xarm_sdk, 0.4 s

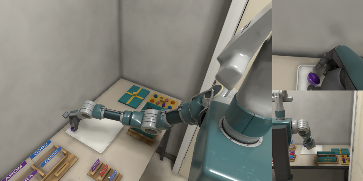R 728 -163 841, 16 27 -95, 86 -50 0, 23, tips 15 20 125, 15 73 126, 6 43 74, -10 40 66, -21 39 59. Base. Camera 170 287 1628, 29 -72 -63, -92 -40 4
arm.set_servo_cartesian([728.1, -163.3, 840.5, 179.9, -18.0, 59.7])
arm.set_gripper_position(207)
arm.move_thumb(14.6, 19.9, 124.6)
arm.move_index(15.3, 73.3, 125.7)
arm.move_middle(6.1, 43.3, 74.0)
arm.move_ring(-10.0, 39.9, 65.7)
arm.move_little(-21.4, 38.6, 59.2)
base.move(0.0, 0.0, 0.0)

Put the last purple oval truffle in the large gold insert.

arm.set_servo_cartesian([727.9, -165.3, 829.6, 179.9, -18.0, 59.6])
arm.set_gripper_position(142)
arm.move_thumb(15.6, 25.9, 124.6)
arm.move_index(15.3, 67.3, 125.8)
arm.move_middle(6.0, 43.4, 74.2)
arm.move_ring(-10.0, 39.8, 65.6)
arm.move_little(-20.9, 38.5, 58.7)
base.move(0.0, -0.3, 0.0)
